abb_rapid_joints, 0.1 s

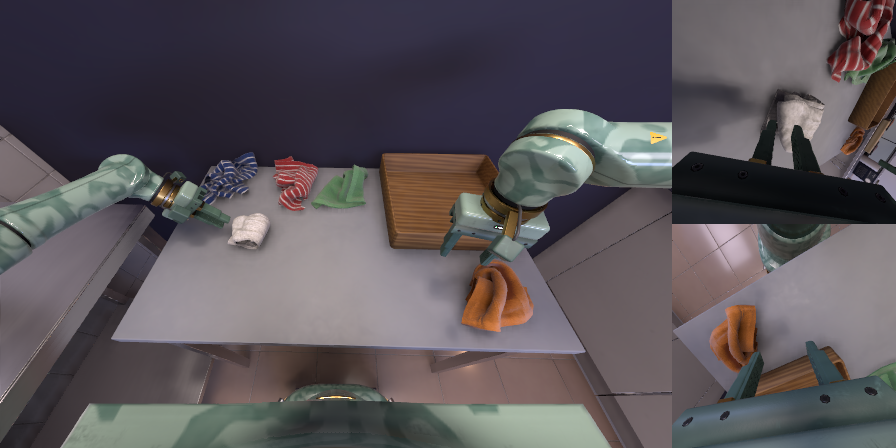R joints 121 59 -116 133 -113 93 -121, 363 -237 980, -1 0 -100, 27 96 0, 60. L joints 69 55 -74 69 143 -82 27, 535 311 861, 3 -64 -76, 5 -76 64, 22. Torso joints 309. Base. Head 0 52. Camera 153 0 1337, 62 0 -79, 0 -100 0
T_ROB_R: MoveAbsJ [121.0,58.8,-115.7,133.0,-112.8,93.2,-121.4], vmax, fine, tool0;
T_ROB_R: g_MoveTo 59.7;
T_ROB_L: MoveAbsJ [68.8,55.0,-74.1,69.1,142.5,-82.2,27.2], vmax, fine, tool0;
T_ROB_L: g_MoveTo 22.2;
Set_torso [308.7];
Set_base [0.0,0.0,0.0];
Set_head [0.0,52.0];

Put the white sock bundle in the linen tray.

T_ROB_L: MoveAbsJ [72.6,56.2,-76.2,72.8,137.6,-83.6,33.2], vmax, fine, tool0;
T_ROB_L: g_MoveTo 37.2;
Set_base [0.2,0.2,0.0];
Set_head [0.1,52.0];
